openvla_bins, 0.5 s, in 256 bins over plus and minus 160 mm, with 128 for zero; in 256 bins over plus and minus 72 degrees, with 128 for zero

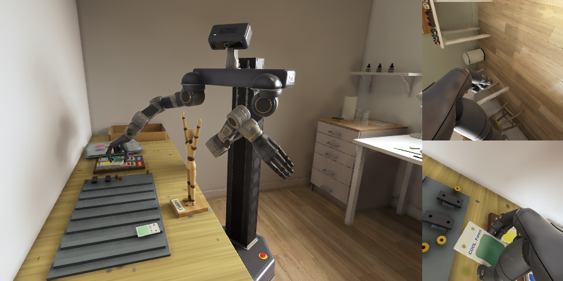R -470 98 1293, -4 96 26, -100 -3 -4, 51, tips 15 14 124, 24 80 126, 6 80 125, -10 40 62, -21 39 56. L 251 94 960, 66 54 52, -21 -54 82, 96, tips 15 12 123, 21 -106 124, 4 -106 125, -13 -107 122, -28 -104 102. Base. Camera 533, 1 -96 -27

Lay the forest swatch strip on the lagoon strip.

72 107 200 127 216 153 97 128 128 128 128 128 128 128 128 128 128 128 128 128 128 128 128 128 128 128 128 128 255 128 128 128 128 128 128 128 128 128 128 128 128 128 128 128 128 128 128
